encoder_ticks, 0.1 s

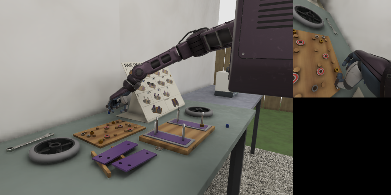R joints 84 38 -113 69 100 -26 -7, 616 -170 58, 0 0 -100, 83 56 0, 13, tips 14 22 91, 14 58 92, 5 36 62, -8 34 56, -18 33 50. Torso joints 703. Base. Camera 27 445 307, 57 -80 -21, -81 -58 1
2999,2477,759,2833,3184,1752,1973,13,14,22,91,14,58,92,5,36,62,-8,34,56,-18,33,50,703,0,0,2048

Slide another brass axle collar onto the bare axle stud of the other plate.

2971,2421,781,2733,3210,1743,1953,13,14,21,91,15,57,92,5,36,62,-8,34,55,-18,33,50,703,0,0,2048
